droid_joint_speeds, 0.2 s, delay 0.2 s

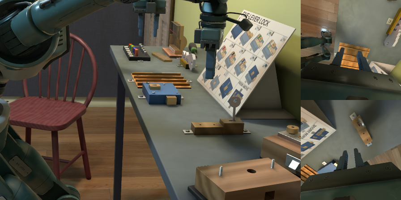R joints 124 34 -123 84 -62 81 62, 523 -210 137, 3 -1 -100, -37 -93 0, 20. L joints 116 62 -101 100 -76 99 -52, 443 326 148, 0 1 -100, 100 0 0, 41. Torso joints 310. Base. Camera 153 -1429 438, 17 94 -29, 99 -16 5

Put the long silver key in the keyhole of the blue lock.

[-0.22, 0.06, 0.05, -0.44, -0.12, 0.02, -0.98, 0.81, 0.00, 0.01, 0.00, 0.01, 0.00, 0.00, 0.00, 0.63, 0.000, 0.000, 0.000, 0.00]
